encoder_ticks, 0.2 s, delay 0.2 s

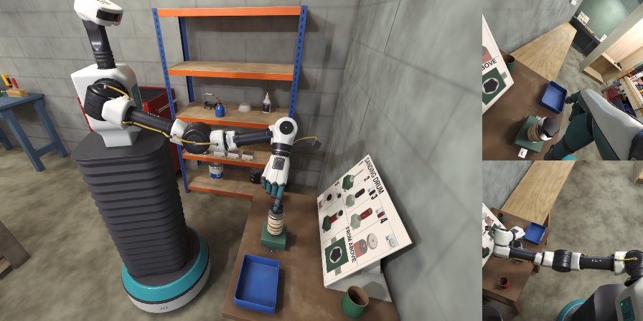R joints 63 11 36 -32 -108 100, 566 -449 216, 0 0 -100, -47 -88 0, 72, tips 15 -12 123, 16 106 124, 6 44 74, -10 40 66, -21 39 60. Torso joints 411. Base. Camera 355 -982 717, 13 83 -54, 99 -16 -1
2763,2178,2458,1689,817,3188,72,15,-12,123,16,106,124,6,44,74,-10,40,66,-21,39,60,411,0,0,2048

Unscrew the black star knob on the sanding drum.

2753,2177,2462,1691,821,3192,68,15,-7,124,16,101,125,6,44,74,-10,40,67,-21,38,60,411,0,0,2048
